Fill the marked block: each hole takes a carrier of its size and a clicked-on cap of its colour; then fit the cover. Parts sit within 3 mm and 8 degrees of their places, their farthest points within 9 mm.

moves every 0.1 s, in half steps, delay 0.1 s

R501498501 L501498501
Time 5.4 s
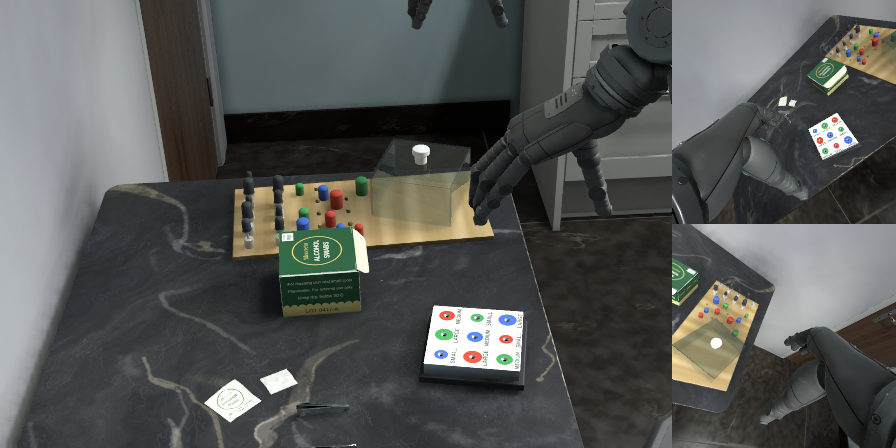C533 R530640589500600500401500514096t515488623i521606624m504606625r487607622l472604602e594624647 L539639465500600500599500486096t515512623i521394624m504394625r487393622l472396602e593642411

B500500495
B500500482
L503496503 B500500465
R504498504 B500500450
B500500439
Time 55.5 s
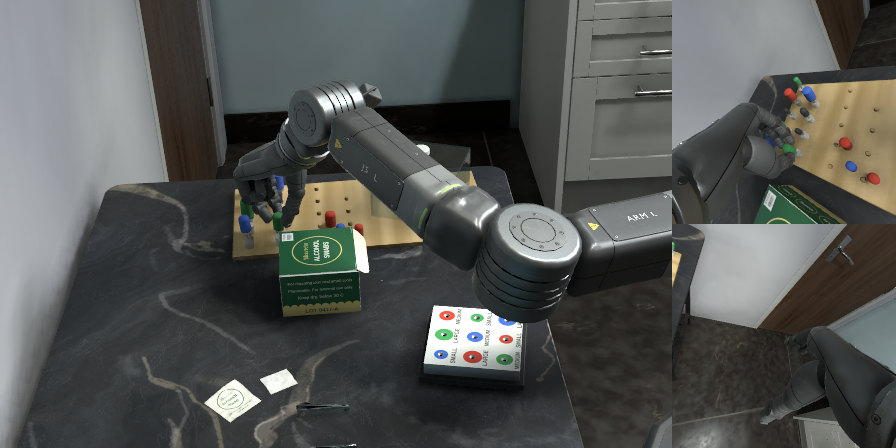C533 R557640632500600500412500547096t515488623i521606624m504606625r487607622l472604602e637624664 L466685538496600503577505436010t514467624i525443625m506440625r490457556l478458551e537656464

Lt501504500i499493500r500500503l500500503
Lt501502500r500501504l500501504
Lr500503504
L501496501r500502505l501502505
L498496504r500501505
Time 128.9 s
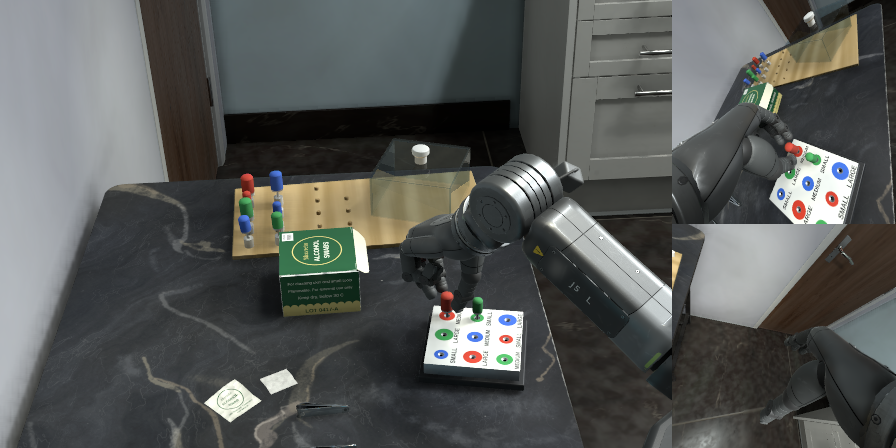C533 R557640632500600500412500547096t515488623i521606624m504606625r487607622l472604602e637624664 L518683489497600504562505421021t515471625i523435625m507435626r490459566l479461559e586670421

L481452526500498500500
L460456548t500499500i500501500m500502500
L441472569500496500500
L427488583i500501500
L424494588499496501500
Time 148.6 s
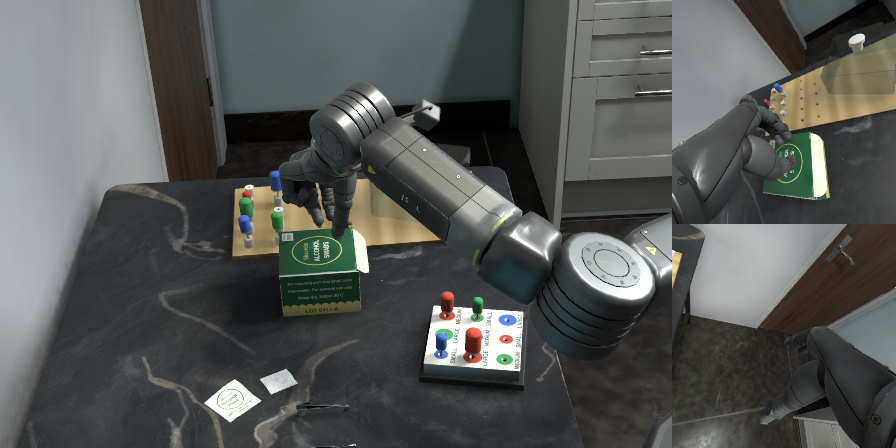C533 R557640632500600500412500547096t515488623i521606624m504606625r487607622l472604602e637624665 L482675520499600504544504410021t515471625i523436625m506435625r490460566l479461560e549653446

L429498586
L435506580
L450518561
L469524537
L488516514
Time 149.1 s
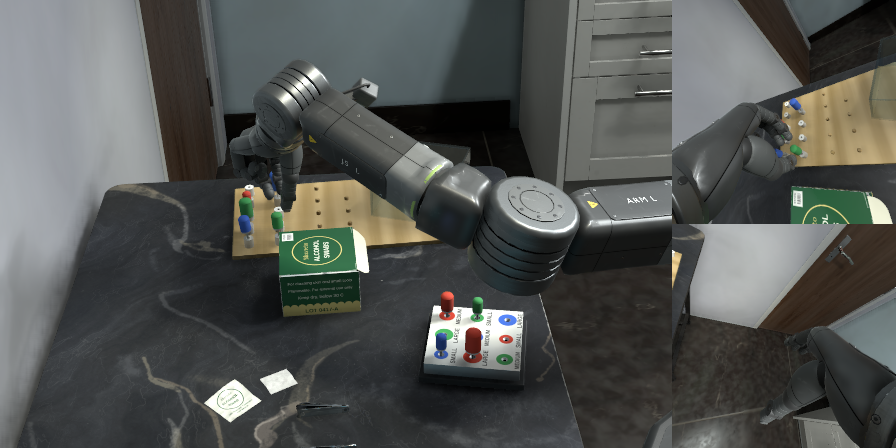C533 R557640632500600500412500547096t515488623i521606624m504606625r487607622l472604602e637624664 L467678538498600504544504410021t515471625i523435625m506435625r490460566l479461560e536650467

hold
hold
hold
hold
L501506501493500498500e495494515
L501514501487500498500e495488521
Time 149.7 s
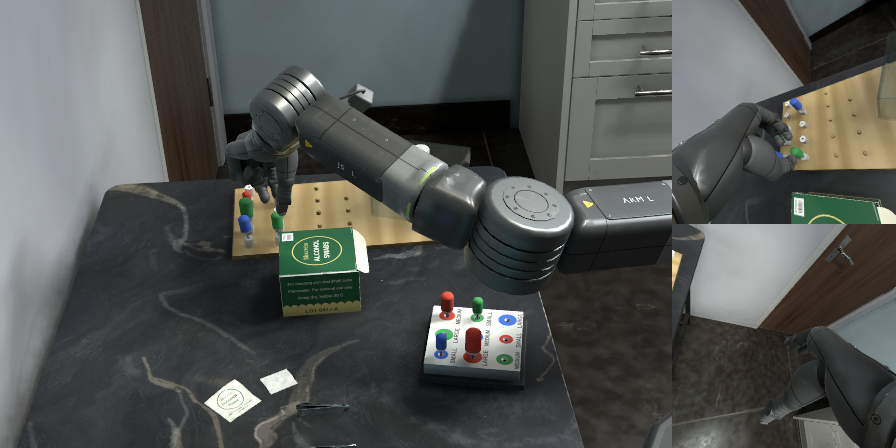C533 R557640632500600500412500547096t515488623i521606624m504606625r487607622l472604602e637624664 L466679539498600504544505410021t515471625i523435625m506435625r490460566l479461560e536651469

L501520501489500500500
L503524500t500497500i500501501m500503500
L503522500t500495500i500503501m500505500
L501510499t500495500i500504500m500505500
L503502500t500495500i500506500m500505500
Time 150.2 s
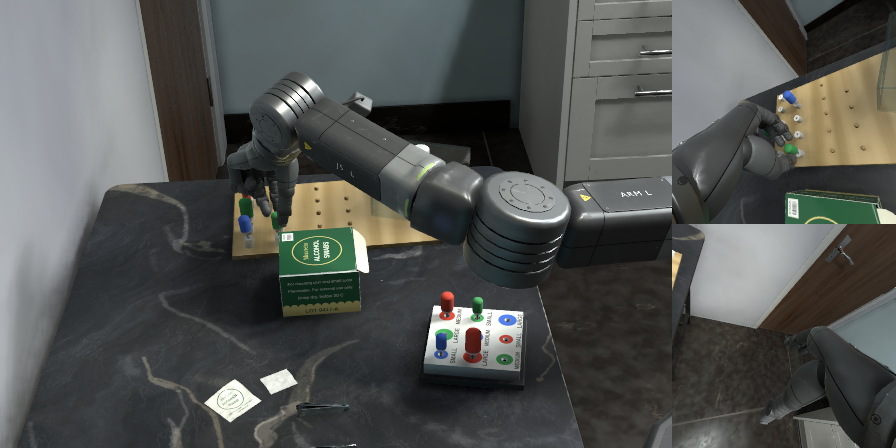C533 R557640632500600500412500547096t515488623i521606624m504606625r487607622l472604602e637624664 L465684539498600498544499410017t515469625i523436626m506438626r490460566l479461560e535650471

Lt500495500i500506500m500505500
Lt500495500i500505500m500506500
Lt500497499i500502499m500501499
Lt501492497i499503498m500502498r500500499l500500499
L503496500t501488495i499504498m500504497r500500497l500500497
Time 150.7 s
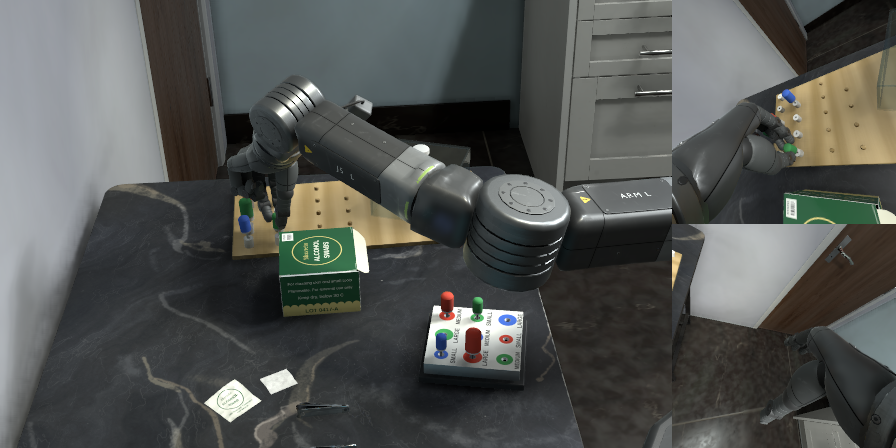C533 R558640632500600500412500547096t515488623i521606624m504606625r487607622l472604602e637624664 L465685539498600498544499410008t515466625i524442626m506443626r490460566l479461560e535650470

L503486500t501487495i499505498
L503472500t501489496i499506498m500506497r500500497
L504458499500502500500r500500497l501499498
L510446493500504500500t501490497l501499498
L523432478501504501500r500500497l501499498
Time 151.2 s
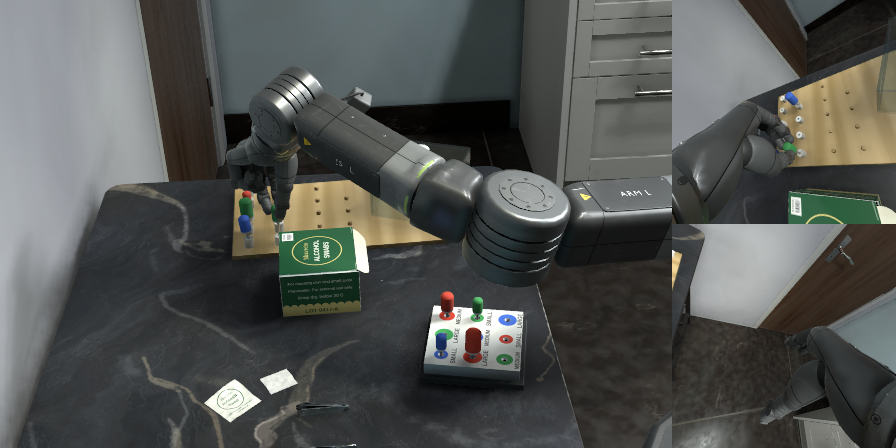C533 R557640632500600500412500547096t515488623i521606624m504606625r487607622l472604602e637624664 L465681539498600498544499410007t515464624i524442625m507443625r490460562l479460556e535649471

L539424460503506500500m499505498l500500498
L556430442503506500500t501489497r500499497l500500498
L569446430501506499500e536492430
L577466422500506500500r500499498l500499498
L580480419501506499500
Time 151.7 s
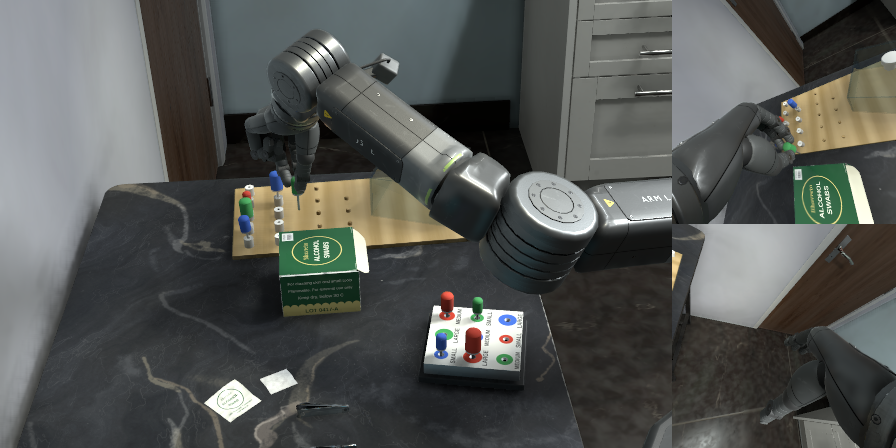C533 R557640632500600500412500547096t515488623i521606624m504606625r487607622l472604602e637624664 L475666528498600500540500408006t515464624i524442625m506443625r490459558l479460553e541646461

L580494419501506499500
L582500418501506499500r500499499l500499499
L582502418501506499500
L583504416501506499500
L583504416501506499500
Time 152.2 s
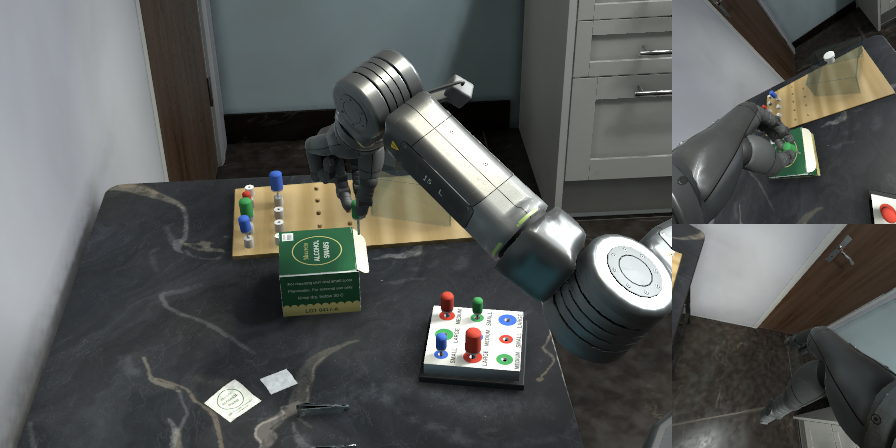C533 R557640632500600500412500547096t515488623i521606624m504606625r487607622l472604602e637623664 L495664508498600501535502406006t515464624i524442625m506443625r490458556l478458551e554653440

L582508418501506499500
L580512419501506499500e567548454
L580514419501506499500e568552458
L580518419501506499500e569554463
L579520420501506499500e577546466
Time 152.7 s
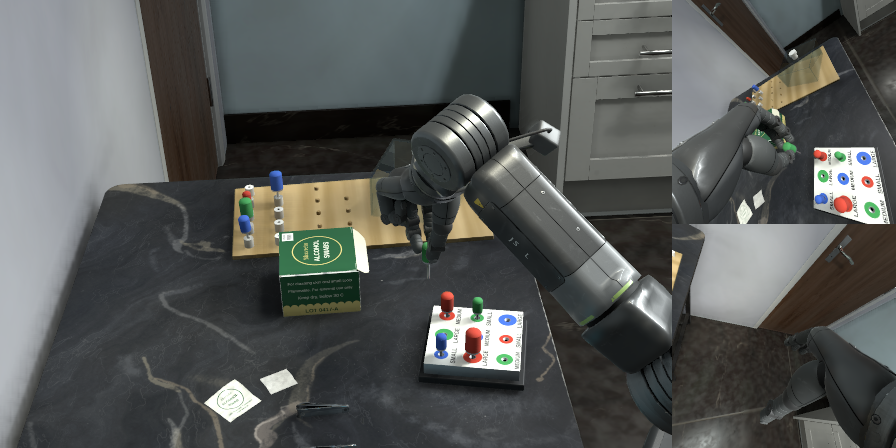C533 R557640632500600500412500547096t515488623i521606624m504606625r487607622l472604602e637625665 L515667487498600503531503405006t515464624i524442625m506443625r490458556l478458551e572664427

L574530424501508499500e580544474
L567538434501508499500e577544480
L545542455501506499500e557536488
L525536477501504499500e536524494
L509522492
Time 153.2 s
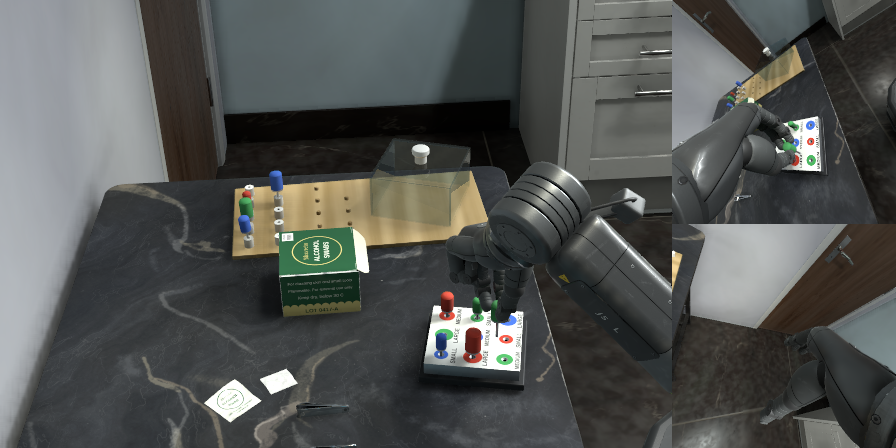C533 R558639632500600500412500547096t515488623i521606624m504606625r487607622l472604602e637624664 L531675470498600505526505403006t515464624i524442625m506443625r490458556l478458551e591675420

L504508499
hold
hold
hold
L503498500
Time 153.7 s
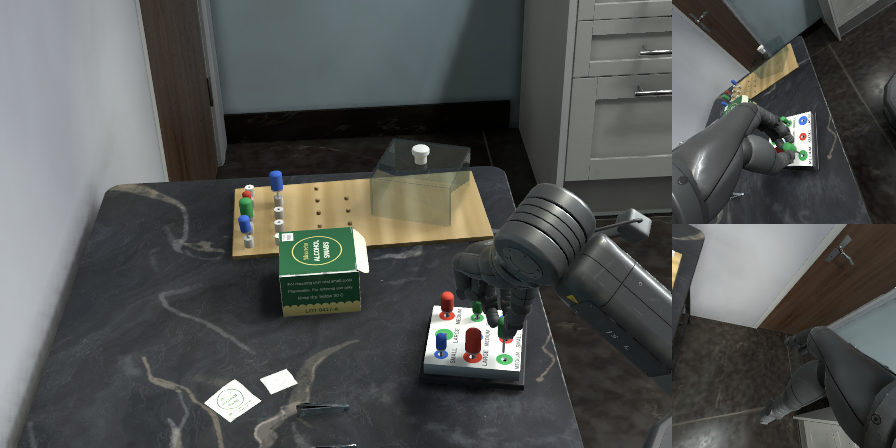C533 R558640632500600500412500547096t515488623i521606624m504606625r487607622l472604602e637624664 L532679469499600505525505403006t515464624i524442625m506443625r490458556l478458551e593677420

L504500499
L506502497
L506504497
L504506499
L503508500
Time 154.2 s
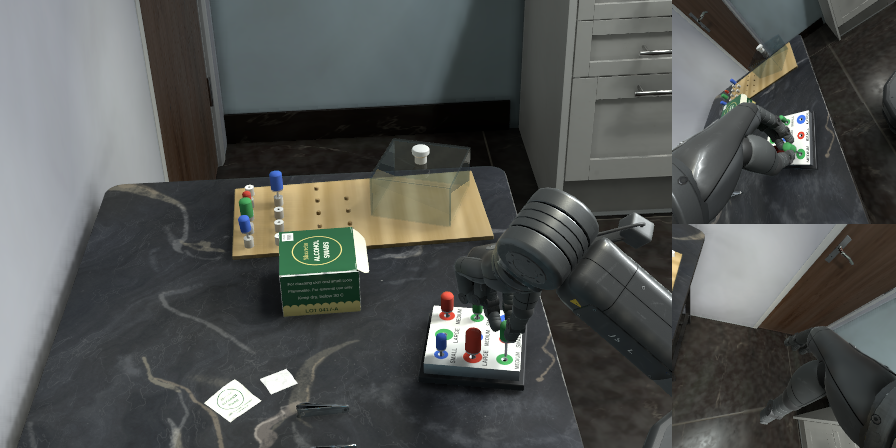C533 R557640632500600500412500547096t515488623i521606624m504606625r487607622l472604602e637624664 L533680468499600505525505403006t515464624i524442625m506443625r490458556l478458551e594677420

L501508501
L500508500
L501508499
L503508500
L503506500
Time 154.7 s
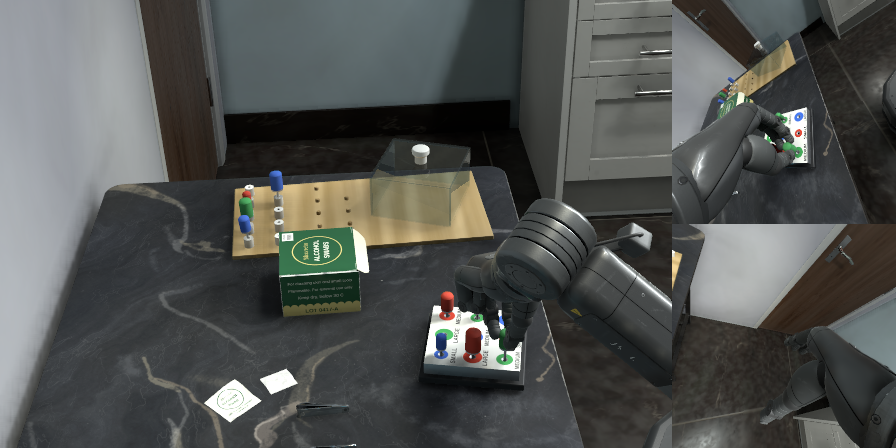C533 R557640632500600500412500547096t515488623i521606624m504606625r487607622l472604602e637624664 L533683468499600505525505403006t515464624i524442625m506443625r490458556l478458551e595678420

L501504501
L501502501t500495498i499503499m500502499
Lt500501500i500501500m500501500
L503500500i500499500m500499500
Lt500501500i500498500m500498500
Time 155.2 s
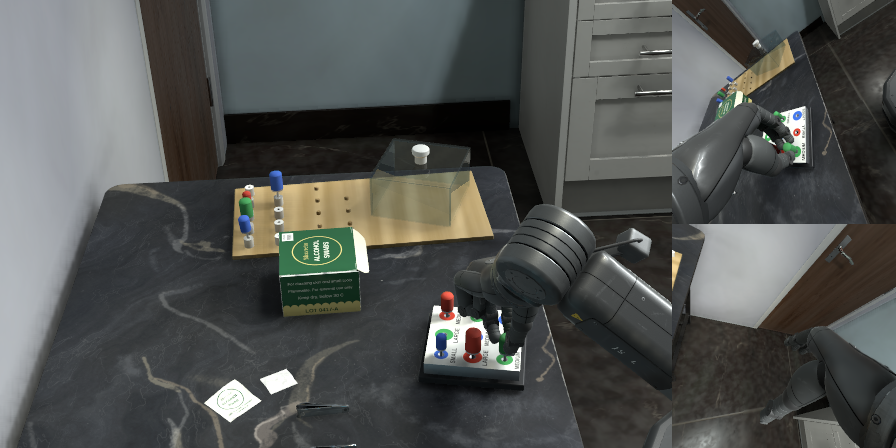C533 R557640632500600500412500547096t515488623i521606624m504606625r487607622l472604602e637624664 L533684468499600505525505403009t515465624i524441626m506443625r490458556l478458551e596678419

Lt500501500i500497500m500497500
Lt500502500i500497500m500497500
Lt500505500i500495500m500495500r500500503l501502502
Lr500501504l500501503
Li500498500r500503505l501502505
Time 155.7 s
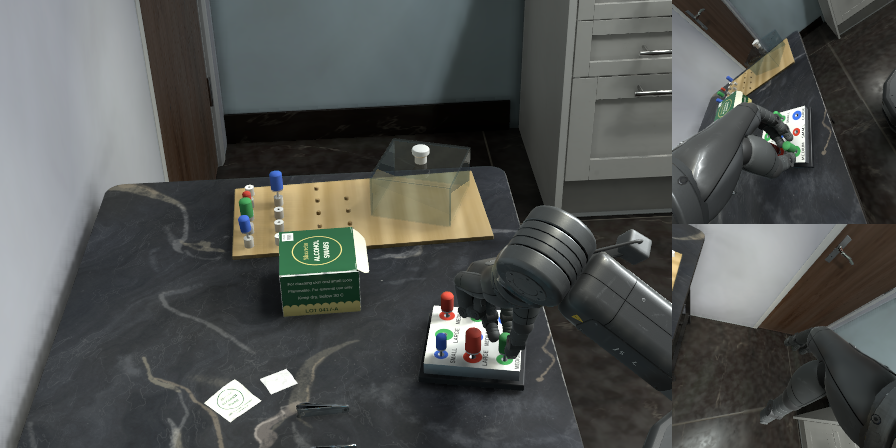C533 R557640632500600500412500547096t515488623i521606624m504606625r487607622l472604602e637624664 L533684468499600505525505403017t515469624i524436625m506438625r490458558l478459552e597678419

Lr500501506l500501503
hold
L501490501r500499503l500500502
L501478501r500500502
L497462508
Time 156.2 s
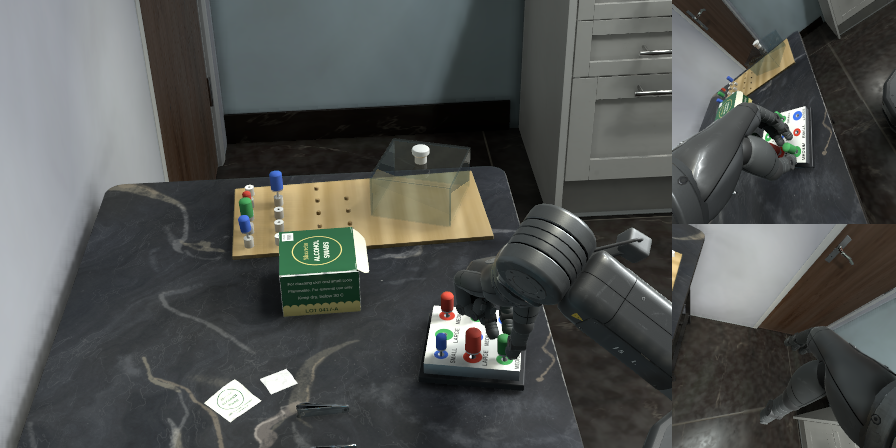C533 R557640632500600500412500547096t515488623i521606624m504606625r487607622l472604602e637624664 L533683468499600505525505403021t515471624i524435625m506436625r490459565l478460557e596678419

L482450522500496500500l500500502
L462452547500490500500t501497500i500502500m501501500l501501502
L440468570500486500500t501493498i499504499m500503499r500500498l501500500
L428486584500484500500t500498500i500501500m500501500r500500501l500500501
L422496590500482500500t500501500
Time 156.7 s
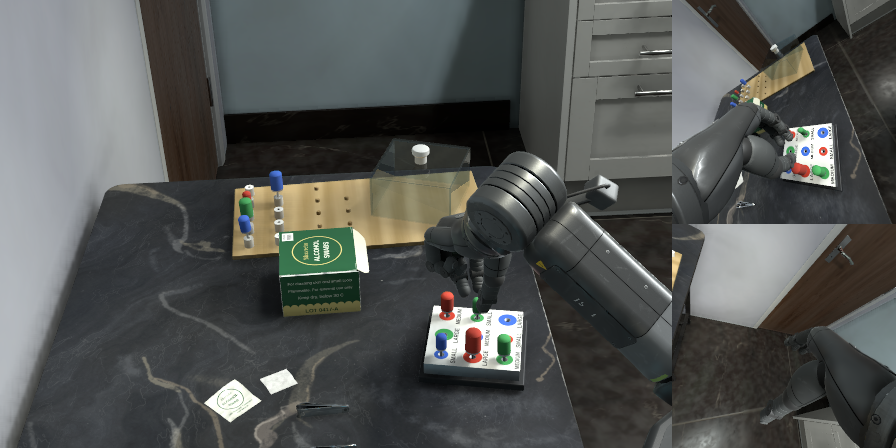C533 R557640632500600500412500547096t515488623i521606624m504606625r487607622l472604602e637624664 L523674479499600505531505405014t515467624i523438625m506438625r490460565l479461559e586672421

L421498591500482503500
L421498591500482503500
L421498591500482503500
L421498591501482501500e422464551
L421498591501482501500e423462556
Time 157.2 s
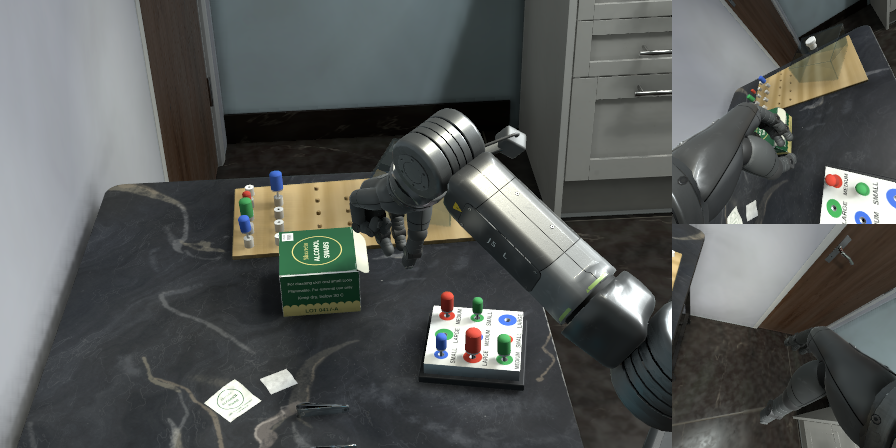C533 R557640632500600500412500547096t515488623i521606624m504606625r487607622l472604602e637624664 L503674501498600504545504411017t515469624i524437625m506437625r490460566l478461560e567662430

L419496589500482503500e426462561
L419496589500482503500e427464571
L418498591500482503500e430466580
L419498592500482503500e435468583
L421496591500482503500e438468594
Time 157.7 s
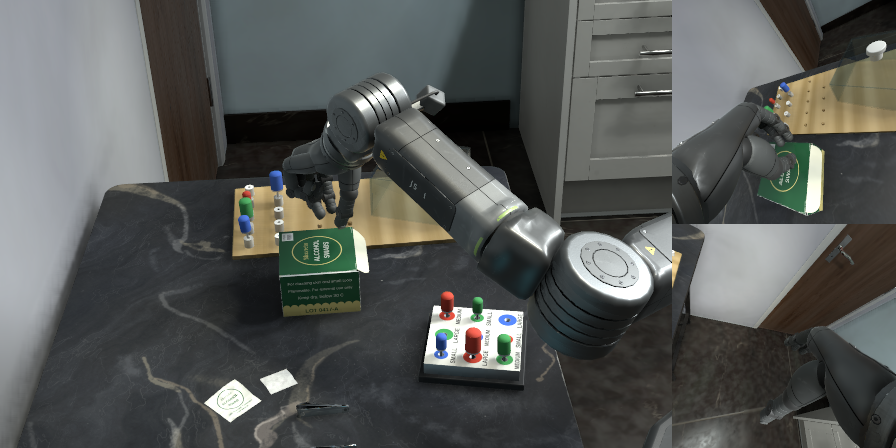C533 R557640632500600500412500547096t515488623i521606624m504606625r487607622l472604602e637624664 L483674524498600504558505419017t515469624i524437625m506437625r490460566l478461560e549653446

L419496589500482503500
L419494589501482501500
L421502588500482500500
L424506585499482501500
L435512574500482503500e471490607
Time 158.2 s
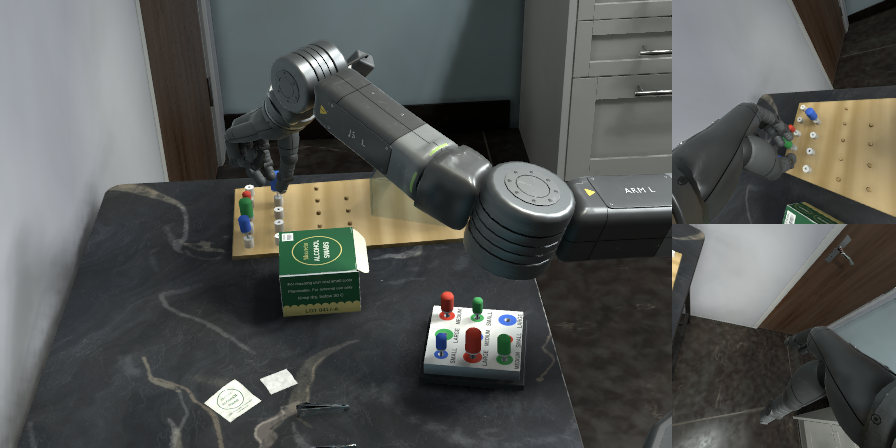C533 R557640632500600500412500547096t515488623i521606624m504606625r487607622l472604602e637624664 L463675546498600504569504428017t515469624i524437625m506437625r490460566l478461560e536647471

L456518550500482503500
L475518526500486503500
L488510508500492503500
hold
L501500499
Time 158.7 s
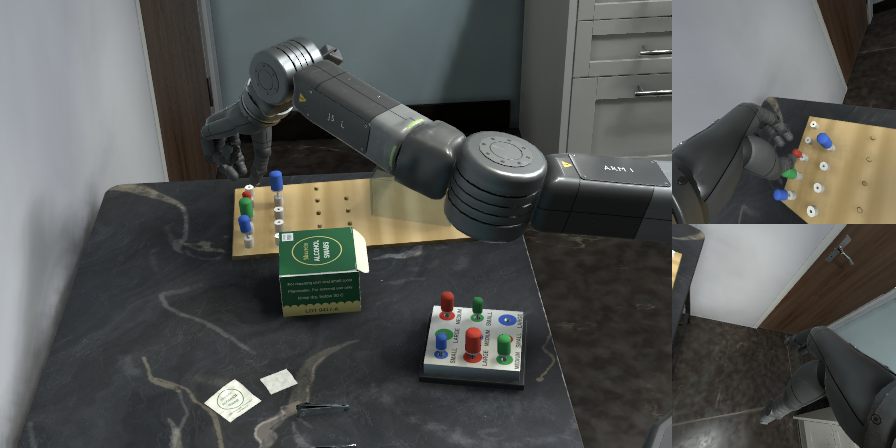C533 R558640632500600500412500547096t515488623i521606624m504606625r487607622l472604602e637624664 L454679556496600503577505436017t515469624i524437625m506437625r490460566l478461560e532646487

hold
hold
L503506497493500498500
L503516497486500500500
L501526499487500498500
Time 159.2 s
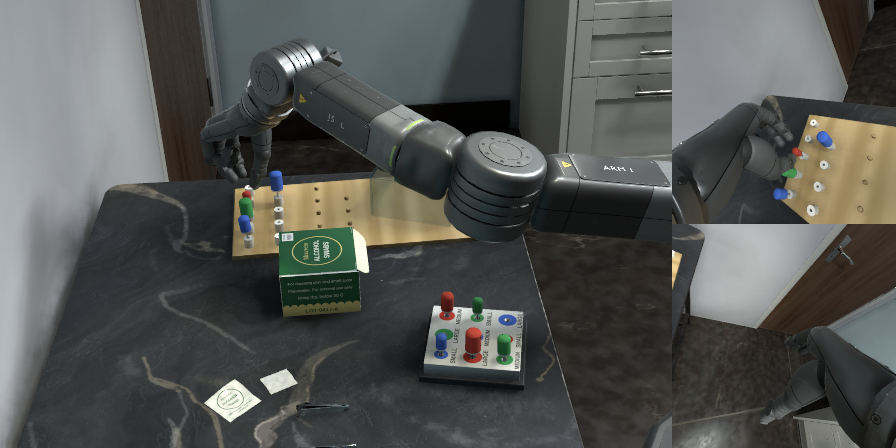C533 R557640632500600500412500547096t515488623i521606624m504606625r487607622l472604602e637624664 L454680555497600500577503436017t515469624i524437625m506437625r490460566l478461560e532646487

L503530500494500500500t500499500i500502500m500502500
L503524500t500496500i500505500m500505500
L501514499i500505500
L503506500t500496500i500506500m500505500
L503500500t500497500i500506500m500505500
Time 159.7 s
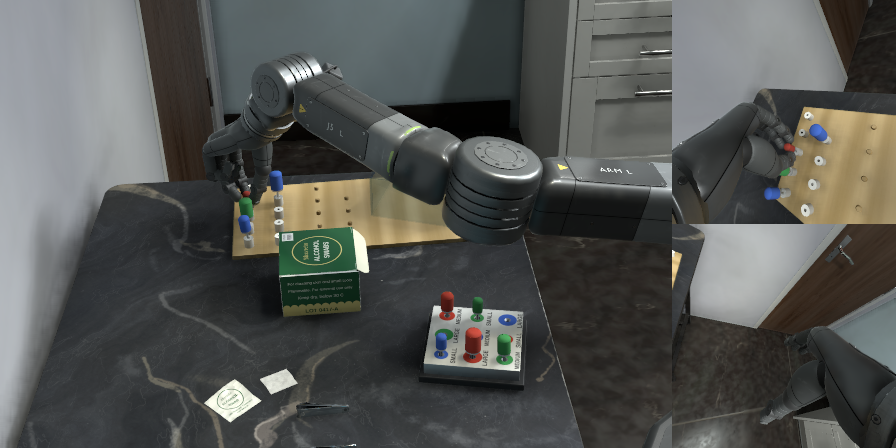C533 R557640632500600500412500547096t515488623i521606624m504606625r487607622l472604602e637624664 L454686555497600496577500436010t515466624i524441626m506442625r490460566l478461560e531648488

Lt500497500i500506500m500505500
Lt500501500i500501499m500505500
Lt500498499i499502499m500501499
Lt501492498i499504499m500501499r500500498l501500499
L503486500t501490497i499505499m500501498r500500497l501500497
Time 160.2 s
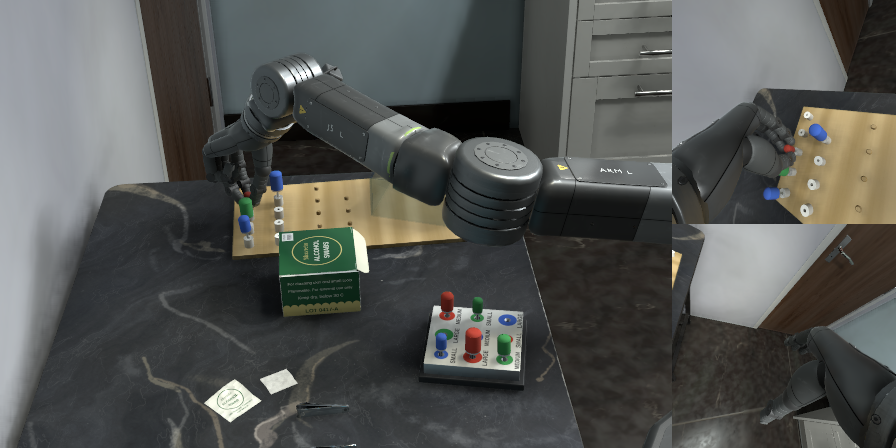C533 R557640632500600500412500547096t515488623i521606624m504606625r487607622l472604602e637624664 L454686555497600496577500436006t515466624i524445625m506446625r490460566l478461560e531649488

L504474499
L504458499i498506498m500504498r500500497l501500497
L507448496500502500500r500500497l500500498
L522430482500504500500t501492498l500500498
L539422463500506500500r500500497l500500498e515470461
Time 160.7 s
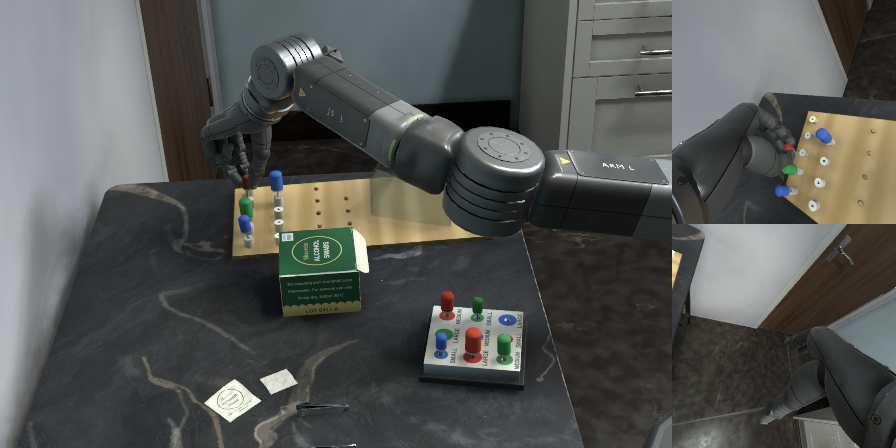C533 R557640632500600500412500547096t515488623i521606624m504606625r487607622l472604602e637624664 L455678554497600496576500435004t515464624i524445626m506446625r491460562l479460556e531646489

L560436441503508500500e522476421
L576462426503510500500r500500497l500499498e527492398
L583486419501508499500l500499498e536512389
L586492419501508499500t501490497r499499498l500499498e541516395
L590498418501508499500t501489496i499507497m500505498
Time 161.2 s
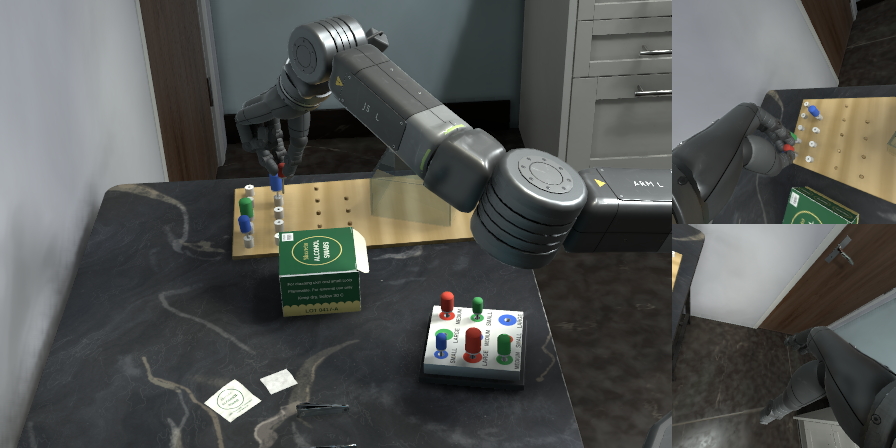C533 R557640632500600500412500547096t515488623i521606624m504606625r487607622l472604602e637624664 L471667539496600498572501430004t515464624i524445626m506446625r491460558l479459553e538642469

L590500418501510499500l500499499
L587498418501510499500r500499499l500499499
L586498419503508497500
L587498418503508497500
L589500416501508499500r500498499
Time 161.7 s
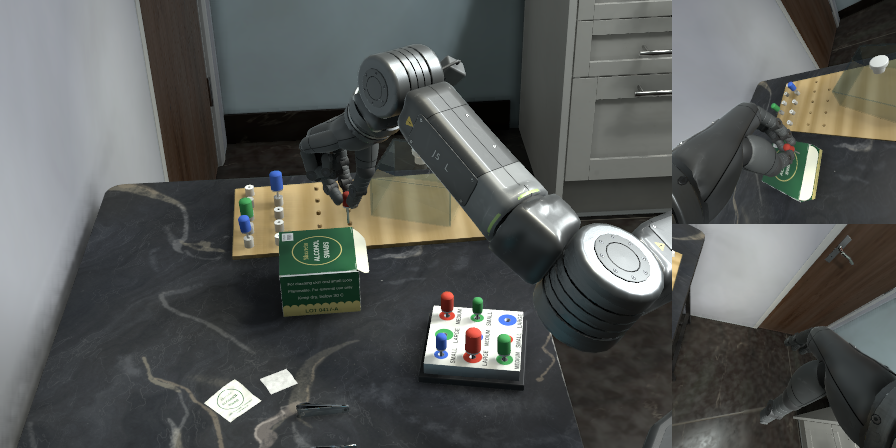C533 R557640632500600500412500547096t515488623i521606624m504606625r487607622l472604602e637624664 L492667518496600500566503425003t515463624i525446626m507446625r490459557l478458551e551650445

L587502418501508499500
L587502418501510499500
L587504421501510499500
L587508421501510499500
L587512418500508497500t503489497
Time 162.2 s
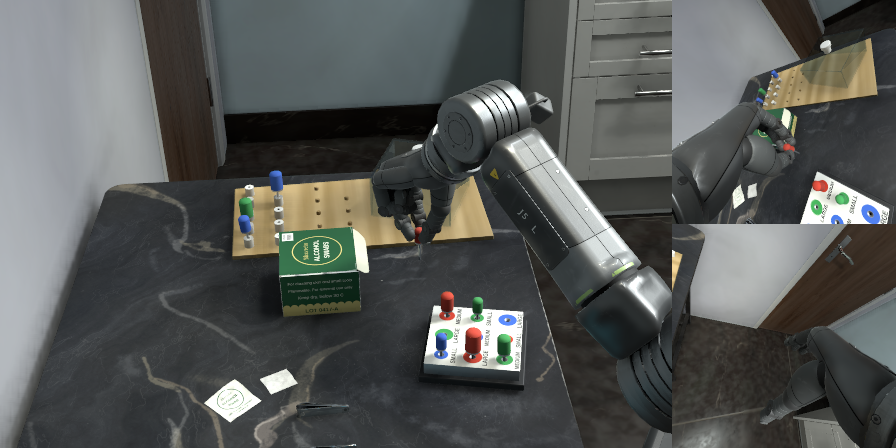C533 R557640632500600500412500547096t515488623i521606624m504606625r487607622l472604602e637624664 L513669498496600502561504420003t515463624i525446626m507446625r490457556l478458551e569662429

L586516419500508497500
L582522423501508499500
L574530430501508499500
L552536451501508499500
L528538477
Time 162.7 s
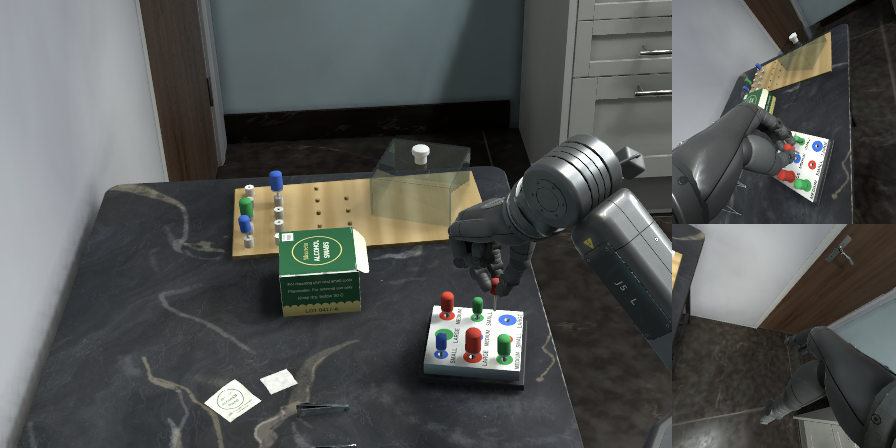C533 R558640632500600500412500547096t515488623i521606624m504606625r487607622l472604602e637624664 L532675479497600504555505417003t515463624i525446626m507446625r490457556l478458551e590676420

L510526493
L504510499500502500500
L503498500500502500500
Lt502493498i498505498m499503499
hold
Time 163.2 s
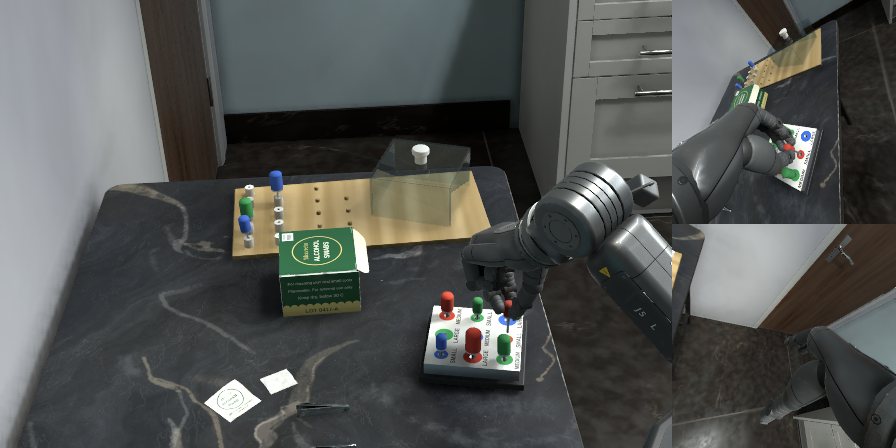C533 R557640632500600500412500547096t515488623i521606624m504606625r487607622l472604602e637625664 L534680478497600504553505415003t516463624i525446626m507446625r490457556l478458551e597679419

L500498500
L500502500
L500504500
L500504500
L500504500
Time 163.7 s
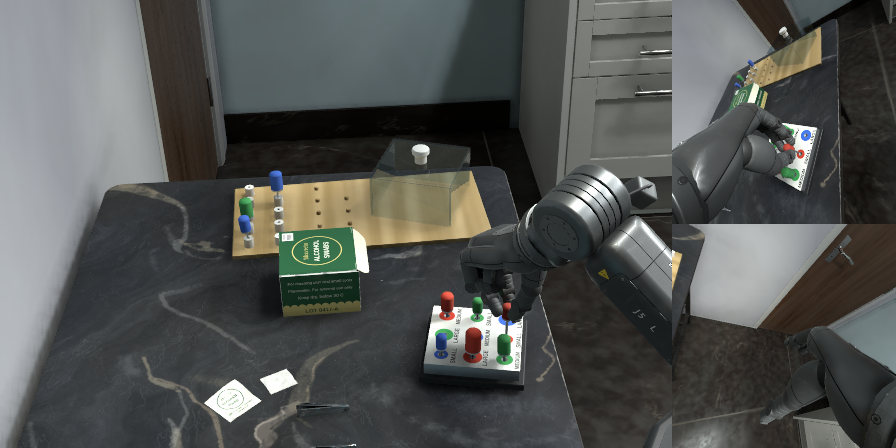C533 R557640632500600500412500547096t515488623i521606624m504606625r487607622l472604602e637624664 L534680477497600504553505415003t516464624i524445626m506446625r490457556l478458551e597679419

L503506500t501492497i498506498
L503510500
L503510500t501491497
L501508501i499507498
L501506501
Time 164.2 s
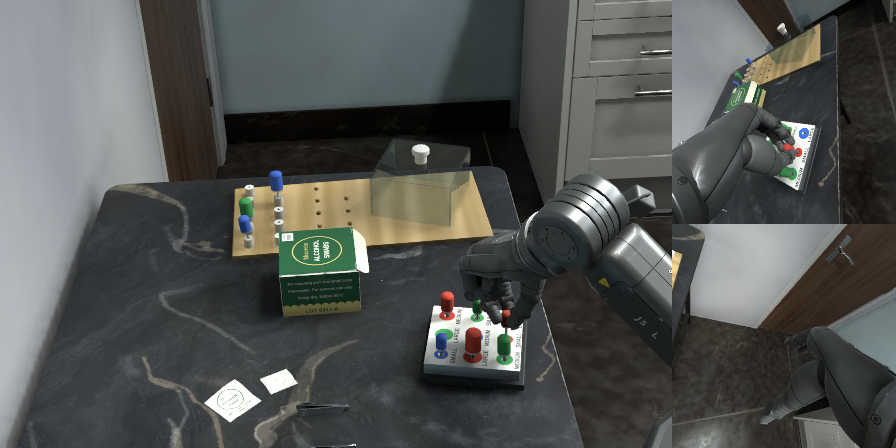C533 R557640632500600500412500547096t515488623i521606624m504606625r487607622l472604602e637624664 L534683477497600504553505415003t516463624i524445626m506446625r490457556l478458551e599680419

L503506500m500504498
L503504500t501491497
L503502500t500495499i499503499m500502499
L501502501t500499500i499500500m500500501
Lt500501500i500499500m500499500
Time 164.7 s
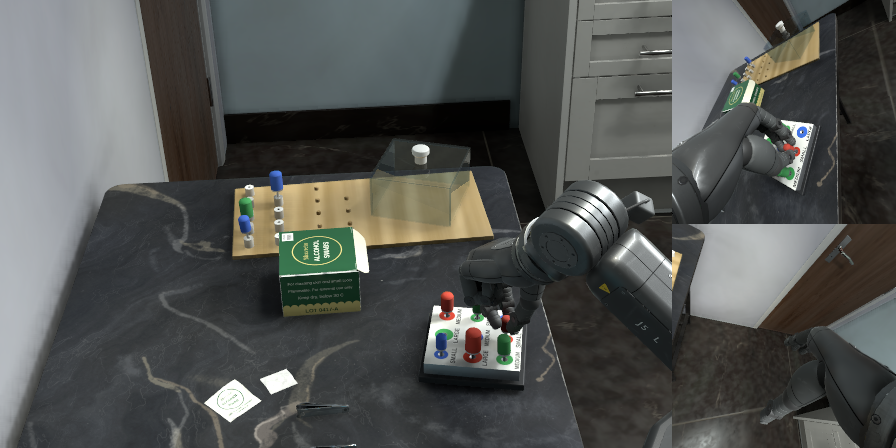C533 R557640632500600500412500547096t515488623i521606624m504606625r487607622l472604602e637624664 L534685477498600504553505415003t515464624i525445626m506446625r490457556l478458551e600680419

Lt500501500i500498500m500498500
Lt500502499i500498499m500498499
Lt500502500i500497500m500497500
Lt500506500i500492500m500492500r500501502l500501501
Lt500504500i499493500m500493500r500502506l501502505
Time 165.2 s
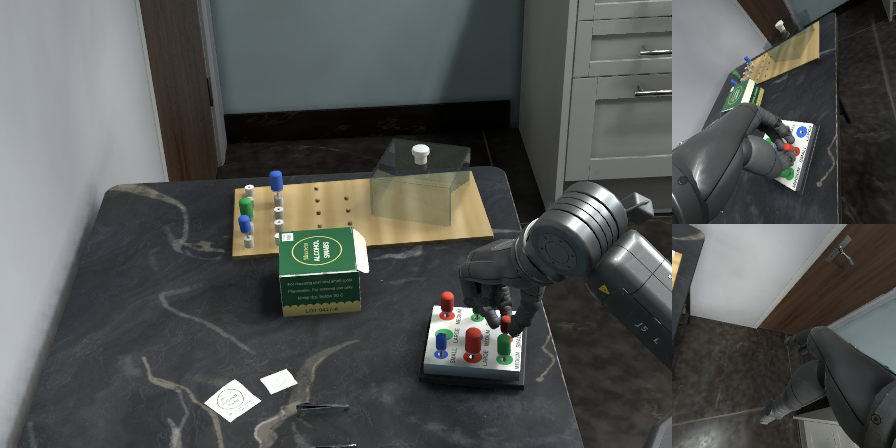C533 R557640632500600500412500547096t515488623i521606624m504606625r487607622l472604602e637624664 L534685477498600504553505415010t515467624i525442626m506443625r490457556l478458551e600680419

Lt500502500i499496499r500501504l500501504
Lr500503504l500501503
Lm501500500r500502504l501502503
L501496501
L501490504l501501503
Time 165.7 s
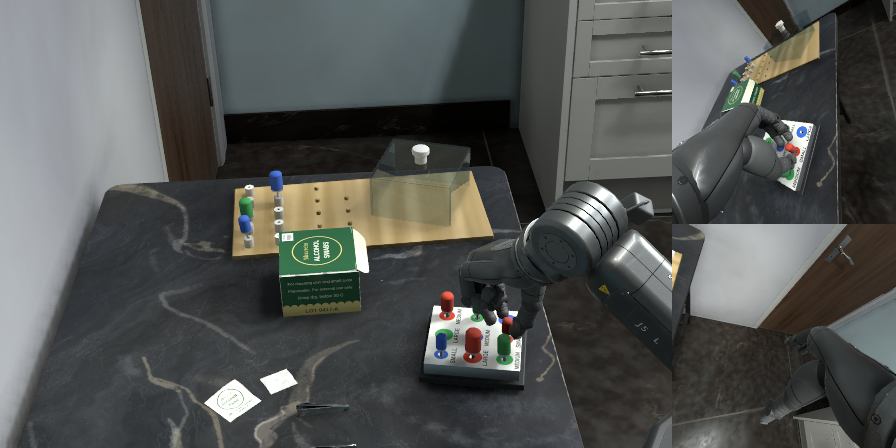C533 R557640632500600500412500547096t515488623i521606624m504606625r487607622l472604602e637624664 L534685477498600504553505415018t515470624i524436625m506437625r490461563l479461557e600680419

L501478504r500500502
L494464508500498500500t500501500i500499500m500499500r500499501
L477450519500494500500r500499501l500499501
L455450537500490500500
L432464553500488500500
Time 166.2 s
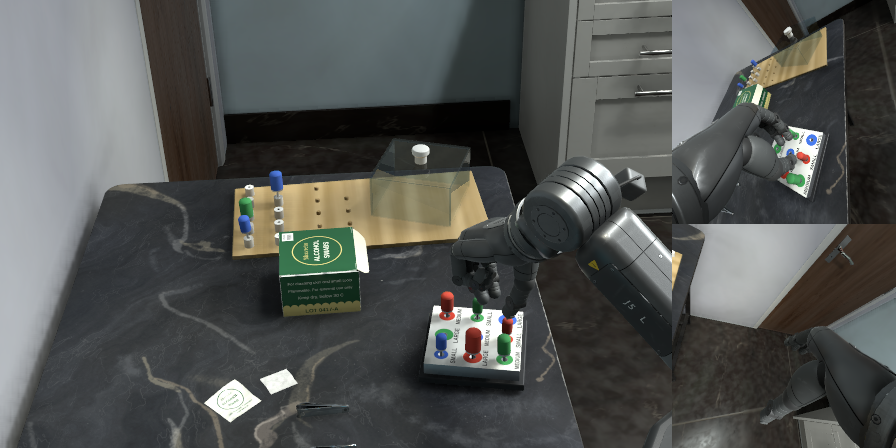C533 R557640632500600500412500547096t515488623i521606624m504606625r487607622l472604602e637624664 L531678480498600504555505417020t515470624i524436625m507436625r490460565l479461559e595677419

L417482564500488500500
L412494569499488501500
L411498572499488501500
L411498572500488503500
L410498571501488501500
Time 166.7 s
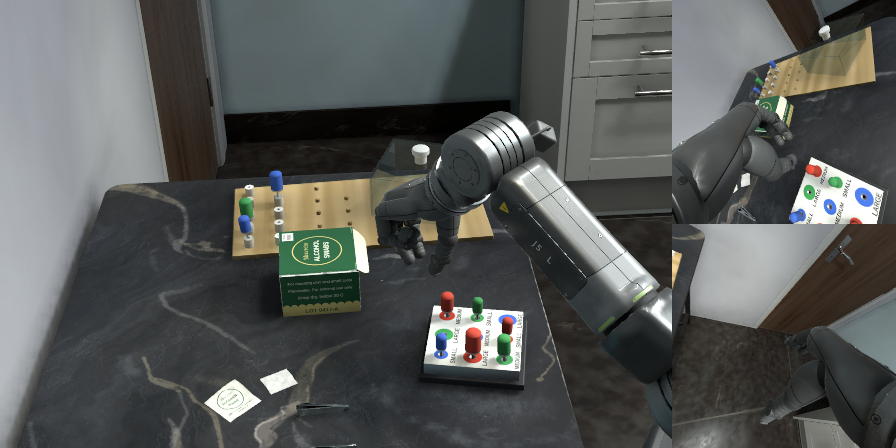C533 R557640632500600500412500547096t515488623i521606624m504606625r487607622l472604602e637624664 L509675496498600503563504423020t515471624i524436625m507436625r490460566l479461559e575665425

L409498569501488501500e422464551
L410498568500486503500e426464556
L410496571500486503500e427464563
L410498571500486503500e429466570
L407498571500488503500
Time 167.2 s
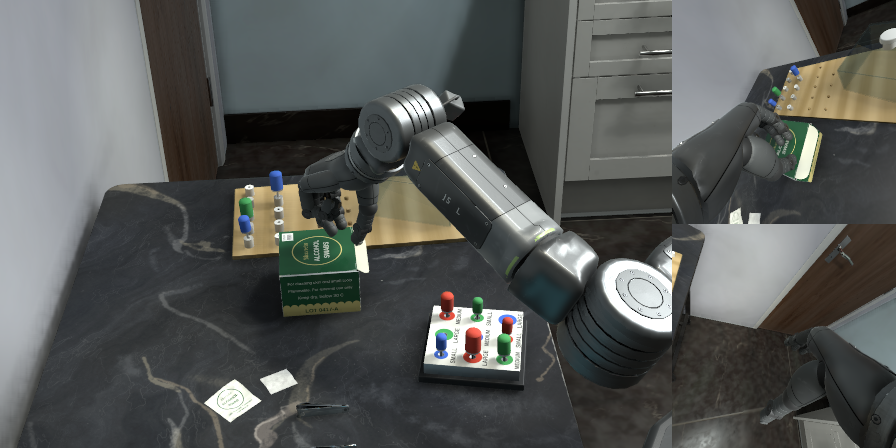C533 R558640632500600500412500547096t515488623i521606624m504606625r487607622l472604602e637624664 L487675514498600504571504430020t515471624i524436625m507436625r490460566l479461559e555656439

L409496569500488503500
L412496569500488503500
L413498568500486503500
L416504565499486501500
L428512554500488503500e462490585
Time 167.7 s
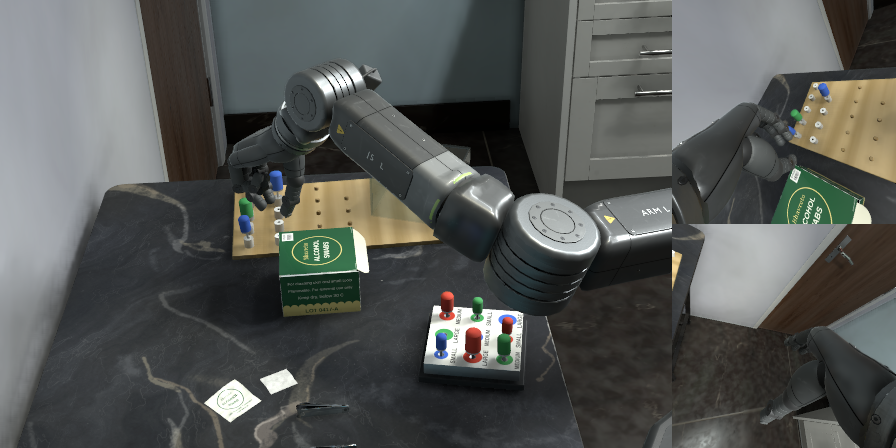C533 R557640632500600500412500547096t515488623i521606624m504606625r487607622l472604602e637624664 L464675531497600503578504438020t515471624i524436625m507436625r490460566l479461559e540650460

L449520537500488503500
L473518518500490503500
L491510505
hold
L501498499500498500500
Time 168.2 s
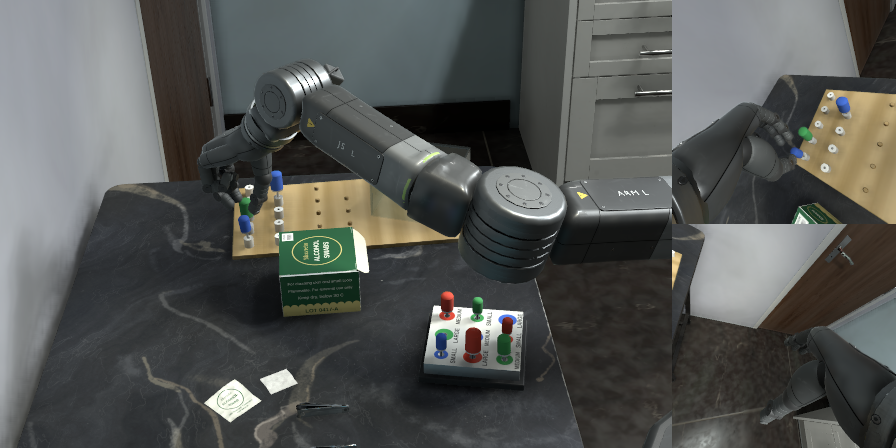C533 R558640632500600500412500547096t515488623i521606624m504606625r487607622l472604602e637624664 L455679538496600503583505444020t515471624i524436625m507436625r490460566l479461559e534649473

hold
hold
L503506500499500496500
L501514499499500490500
L501522499499500490500
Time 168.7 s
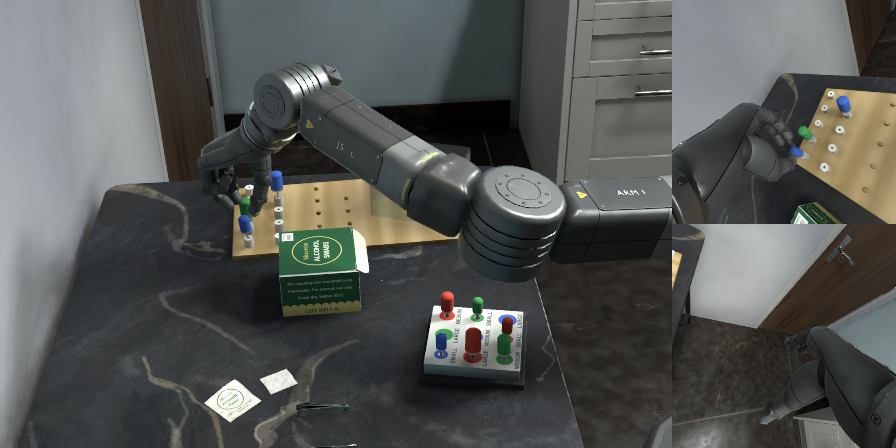C533 R558640632500600500412500547096t515488623i521606624m504606625r487607622l472604602e637624664 L455680538498600502583503445020t515471624i524436625m507436625r490460566l479461559e534650473

L501522499t500498500i500501500m500503500
L503518500t500496500i500504500m500505500
L503510500
L503504500t500497500i500504500m500505500
Lt500497500i500504500m500505500
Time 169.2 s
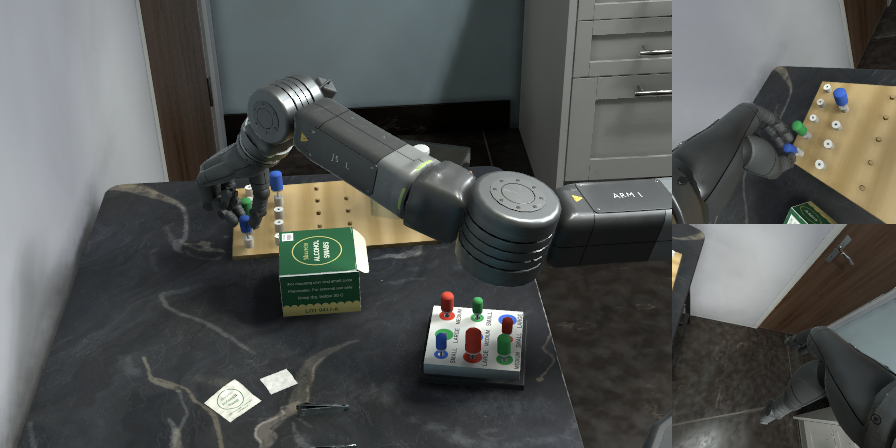C533 R557640632500600500412500547096t515488623i521606624m504606625r487607622l472604602e637624664 L455685538502600502583500445013t515467624i524439625m507440625r490460566l479461559e533652474

Lt500497500i500504500m500505500
Lt500501500i500504500m499500500
hold
L501494501t500495499i499501500m500503499
L501484501t501489497i499502499m500506498r500500498l500500498
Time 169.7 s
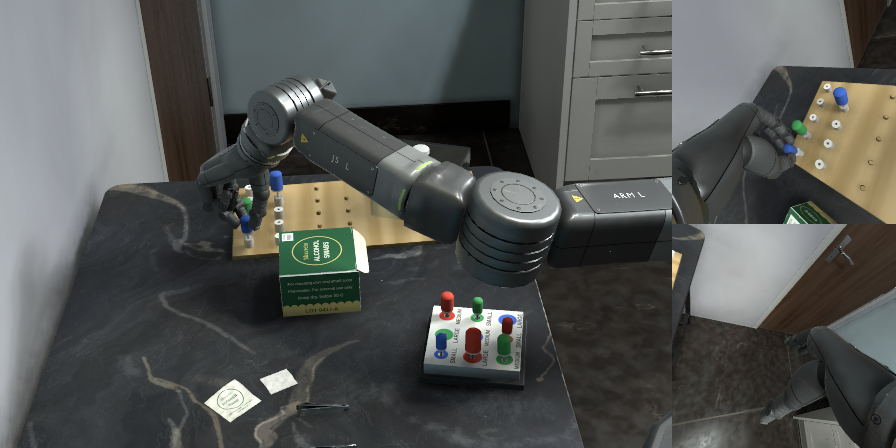C533 R557640632500600500412500547096t515488623i521606624m504606625r487607622l472604602e637624664 L454685538502600502583500445010t515468624i524443625m506443625r490460566l479461559e533652474

L504472502t501492498i499501499m500504498r500500497
L504458499t500493498i500503499m500504498l501500497
L506446497t500493498r500500497
L517430489500504500500i499504499r500500497l501499498e508468503
L535420476500506503500l500500498
